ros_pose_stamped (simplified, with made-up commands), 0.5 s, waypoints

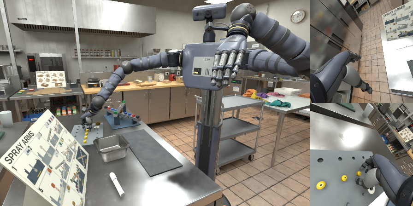R 538 -597 932, 0 0 -100, 20 -98 0, 15, tips 15 26 124, 15 68 125, 6 43 74, -10 40 66, -21 39 60. L 563 238 1328, 0 0 -100, -100 0 0, 96, tips 15 12 123, 21 -106 124, 4 -106 125, -13 -107 122, -28 -104 102. Base. Camera 1100 383 1392, -77 -58 -26, -60 80 1
right_pose: {position: {x: 0.5383, y: -0.5966, z: 0.9325}, orientation: {x: 0.995, y: 0.103, z: 0.000, w: 0.000}}
right_gripper: {position: 0.0147}
right_thumb: {thumb_x: 0.0151, thumb_y: 0.0258, thumb_z: 0.1241}
right_index: {index_x: 0.0152, index_y: 0.0675, index_z: 0.1252}
right_middle: {middle_x: 0.0062, middle_y: 0.0433, middle_z: 0.0742}
right_ring: {ring_x: -0.0096, ring_y: 0.0401, ring_z: 0.0661}
right_little: {little_x: -0.0214, little_y: 0.0391, little_z: 0.0597}
left_pose: {position: {x: 0.5634, y: 0.2376, z: 1.3280}, orientation: {x: 0.707, y: -0.707, z: 0.000, w: 0.000}}
left_gripper: {position: 0.0960}
left_thumb: {thumb_x: 0.0151, thumb_y: 0.0120, thumb_z: 0.1231}
left_index: {index_x: 0.0211, index_y: -0.1057, index_z: 0.1242}
left_middle: {middle_x: 0.0040, middle_y: -0.1062, middle_z: 0.1253}
left_ring: {ring_x: -0.0125, ring_y: -0.1069, ring_z: 0.1215}
left_little: {little_x: -0.0281, little_y: -0.1044, little_z: 0.1022}
base: {forward: 0.0000, left: 0.0000, turn_left: 0.000}

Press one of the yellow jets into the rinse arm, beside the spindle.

right_pose: {position: {x: 0.5393, y: -0.5967, z: 0.9322}, orientation: {x: 0.995, y: 0.103, z: 0.000, w: 0.000}}
right_gripper: {position: 0.0077}
right_thumb: {thumb_x: 0.0151, thumb_y: 0.0308, thumb_z: 0.1241}
right_index: {index_x: 0.0152, index_y: 0.0635, index_z: 0.1252}
right_middle: {middle_x: 0.0061, middle_y: 0.0433, middle_z: 0.0742}
right_ring: {ring_x: -0.0101, ring_y: 0.0400, ring_z: 0.0661}
right_little: {little_x: -0.0208, little_y: 0.0391, little_z: 0.0594}
left_pose: {position: {x: 0.5633, y: 0.2373, z: 1.3281}, orientation: {x: 0.707, y: -0.707, z: 0.000, w: 0.000}}
base: {forward: -0.0002, left: 0.0000, turn_left: 0.000}
